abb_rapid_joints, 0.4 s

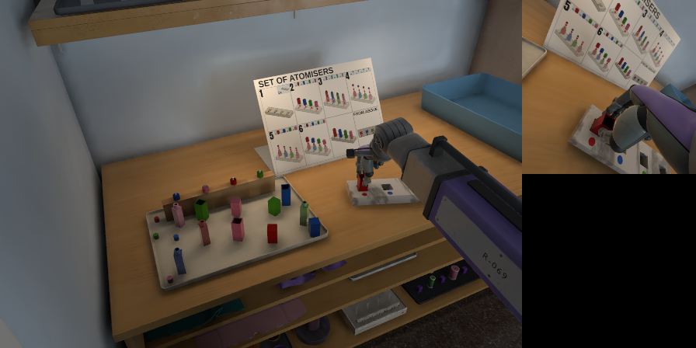R joints 26 94 71 -11 -57 18, 642 -305 864, 2 -2 -100, 75 -66 3, 19, tips 14 31 121, 23 64 123, 6 65 122, -8 29 64, -17 31 56. Torso joints 522. Base. Camera 195 430 1466, 63 -52 -57, -66 -75 -5
MoveAbsJ [25.9,94.1,70.6,-11.0,-57.1,18.0], vmax, fine, tool0;
g_MoveTo 18.5;
Set_thumb [14.4,31.0,121.5];
Set_index [23.2,64.5,122.8];
Set_middle [6.1,64.6,122.5];
Set_ring [-8.3,28.6,64.1];
Set_little [-17.4,30.9,56.4];
Set_torso [522.2];
Set_base [0.0,0.0,0.0];

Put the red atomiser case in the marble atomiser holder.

MoveAbsJ [25.9,93.5,70.3,-11.1,-56.5,18.2], vmax, fine, tool0;
g_MoveTo 3.5;
Set_thumb [16.7,52.9,112.7];
Set_index [22.0,53.0,120.2];
Set_middle [5.3,53.3,118.6];
Set_ring [-7.9,29.2,63.3];
Set_little [-16.6,31.1,57.6];
Set_base [-0.2,0.0,0.0];
